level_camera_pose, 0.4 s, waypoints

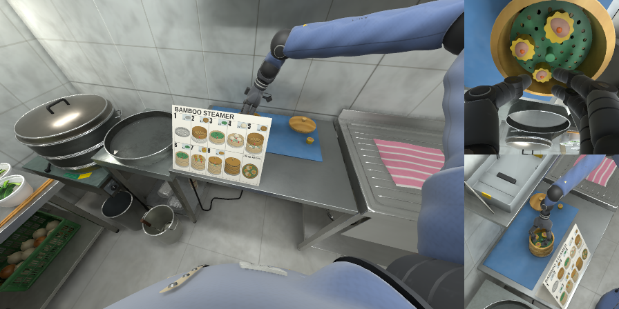R 53 483 687, -38 92 4, -5 2 -100, 33, tips 0 -28 177, 15 27 178, -15 27 178. Base. Camera 620, 0 75 66, 100 0 0
R513621422462592504495502400033t500500500i500500500m500500500 B500500500

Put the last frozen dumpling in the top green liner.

R529613419466594504503505400033i500499500m500501500
